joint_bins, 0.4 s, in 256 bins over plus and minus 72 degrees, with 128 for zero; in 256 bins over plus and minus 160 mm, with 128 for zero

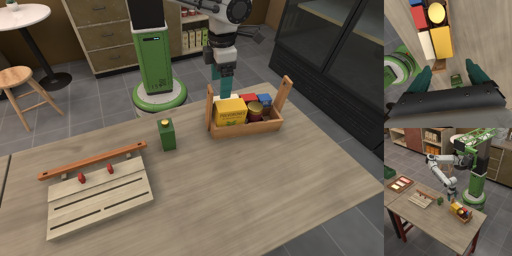R joints 33 104 -106 121 -88 66 0, 659 157 217, 4 6 -100, 100 -6 3, 83. Torso joints 498. Base. Camera 1107 -31 571, -64 14 -75, 23 97 -1

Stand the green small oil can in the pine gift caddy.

164 127 126 139 119 114 103 226 128 128 128 128
